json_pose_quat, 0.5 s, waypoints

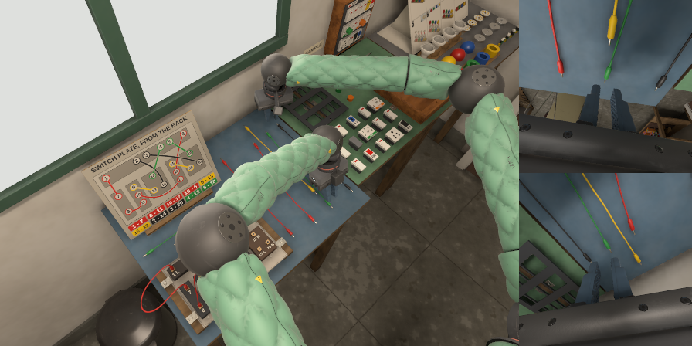R 938 -304 114, 4 -2 -100, 38 93 0, 17. L 624 -269 56, -35 3 -93, -9 -100 0, 17. Base. Camera 394 246 1028, 38 -35 -86, -66 -75 2
{"right": {"position": [0.938, -0.304, 0.114], "rotation": [0.023, 0.192, 0.981, -0.004], "gripper": 0.017}, "left": {"position": [0.624, -0.269, 0.056], "rotation": [0.007, -0.983, 0.043, 0.181], "gripper": 0.017}, "base": [0.000, 0.000, 0.000]}

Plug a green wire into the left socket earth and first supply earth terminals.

{"right": {"position": [0.936, -0.302, 0.116]}, "left": {"position": [0.626, -0.269, 0.014], "rotation": [0.020, -0.923, 0.050, 0.382]}, "base": [0.000, 0.000, 0.001]}
